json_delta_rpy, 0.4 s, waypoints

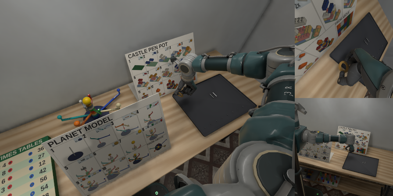R 467 -404 74, -14 47 -87, 10 -87 -48, 22, tips 17 21 107, 17 72 108, 6 44 65, -10 42 58, -22 41 53. Base. Head -26 54. Camera 118 -38 704, 53 -25 -81, -44 -90 0

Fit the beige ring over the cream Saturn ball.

{"arm": {"position": {"x": 48.3, "y": 143.0, "z": 56.0}, "rotation": {"roll": 9.8, "pitch": 3.3, "yaw": -1.0}, "grip": 0.07, "thumb": {"thumb_x": 0.1, "thumb_y": 2.7, "thumb_z": -1.6}, "index": {"index_x": 0.0, "index_y": -3.1, "index_z": -1.1}, "middle": {"middle_x": 0.0, "middle_y": 0.0, "middle_z": -0.1}, "ring": {"ring_x": -0.1, "ring_y": 0.2, "ring_z": -0.4}, "little": {"little_x": 0.4, "little_y": 0.0, "little_z": 0.1}}}
